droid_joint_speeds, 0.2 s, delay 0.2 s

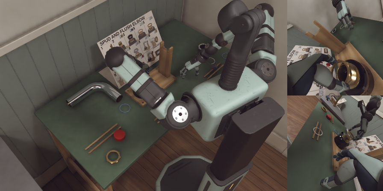R joints 121 41 21 118 2 -6 -95, 417 -157 875, -1 0 -100, 34 94 0, 68, tips 13 -1 104, 20 79 106, 5 79 105, -8 34 55. L joints 123 22 25 104 0 -8 -69, 508 94 918, 0 2 -100, -49 87 2, 68, tips 12 0 105, 19 -80 106, 5 -81 105, -8 -36 47. Torso joints 754. Base. Camera -351 591 2013, 54 -31 -79, -50 -86 0

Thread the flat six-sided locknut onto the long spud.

[-0.01, 0.00, 0.00, 0.00, 0.00, 0.00, -0.01, 0.16, 0.000, 0.000, 0.000, 0.000, 0.000, 0.000, 0.000, 0.000, 0.000, 0.000, 0.000, 0.000, -0.08, -0.06, 0.04, 0.28, 0.11, 0.69, -0.22, 0.34, 0.000, 0.000, 0.000, 0.000, 0.000, 0.000, 0.000, 0.000, 0.000, 0.000, 0.000, 0.000, 0.002, 0.000, 0.000, 0.00]
